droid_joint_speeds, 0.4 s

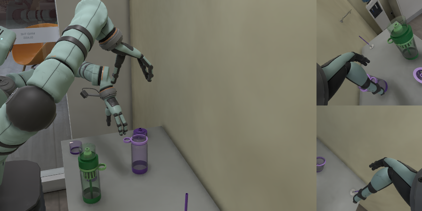R joints 140 72 -82 92 -116 112 -166, 497 -191 1285, 0 0 -100, 100 0 0, 81, tips 13 -10 103, 18 89 104, 3 90 105. L joints 91 56 -61 110 111 -71 27, 482 28 1012, 2 -1 -100, -38 93 -2, 78, tips 12 6 104, 18 -84 105, 3 -85 105. Torso joints 198. Base. Camera 302 -1028 1606, 28 86 -43, 95 -31 1

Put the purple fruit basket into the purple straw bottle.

[0.00, 0.00, 0.00, 0.00, 0.00, 0.00, 0.00, 0.00, 0.000, 0.000, 0.000, 0.000, 0.000, 0.000, 0.000, 0.000, 0.000, -0.15, 0.16, -0.21, 0.82, -0.77, 0.14, 0.96, 0.03, 0.000, 0.000, 0.000, 0.000, 0.000, 0.000, 0.000, 0.000, 0.000, 0.000, 0.000, 0.000, 0.000]
